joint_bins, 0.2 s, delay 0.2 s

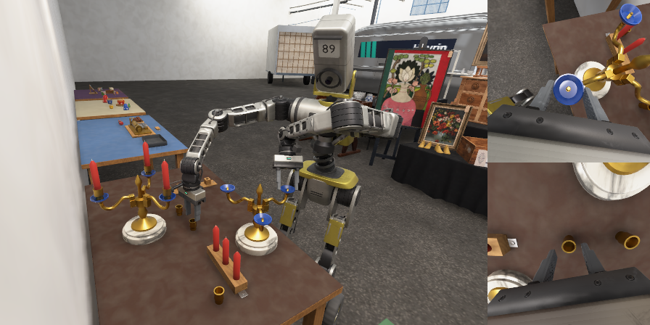R joints 80 40 -104 63 -88 68 -149, 538 -310 829, 0 0 -100, -12 -99 0, 48. L joints 104 -12 -110 111 82 -94 -21, 313 -26 955, 44 32 -84, 60 -80 1, 55. Torso joints 437. Base. Camera 1133 344 1418, -75 -53 -38, -59 81 4

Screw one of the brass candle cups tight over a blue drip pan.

128 128 128 129 128 128 128 110 128 128 128 129 128 128 129 114 128 128 128 128
